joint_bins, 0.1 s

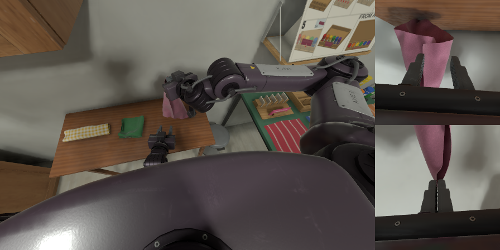R joints 78 46 -83 134 -46 -62 125, 497 -22 1102, 85 32 -43, -35 94 1, 2. L joints -23 23 -50 124 43 -26 -5, 396 38 895, 87 -20 -46, 23 97 0, 40. Torso joints 766. Base. Head -12 63. Camera 115 -13 1456, 44 -9 -89, -20 -98 0

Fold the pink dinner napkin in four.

121 115 139 122 102 121 144 8 128 115 124 122 141 134 119 92 128 128 128 128 128 128
